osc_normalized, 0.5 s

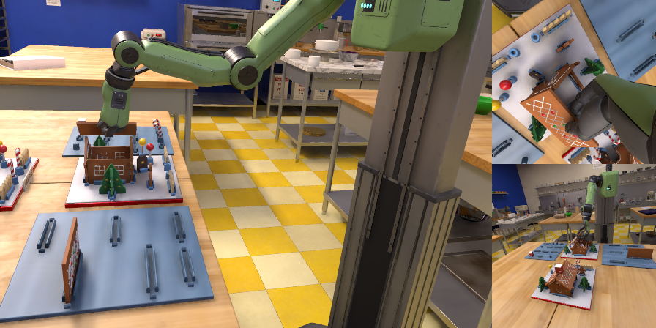R 591 -395 153, 15 -79 -59, 15 61 -78, 1, tips 15 37 124, 23 53 125, 7 53 125, -10 43 55. Base. Camera 842 644 471, -51 -78 -36, -85 52 8

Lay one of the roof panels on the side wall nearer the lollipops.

[-0.028, 0.001, -0.176, 0.016, 0.003, -0.015, 1.00, 0.000, 0.000, 0.000, 0.000, 0.000, 0.000, 0.000, 0.000, 0.000, 0.000, 0.000, 0.000, 0.000, 0.000, 0.000]
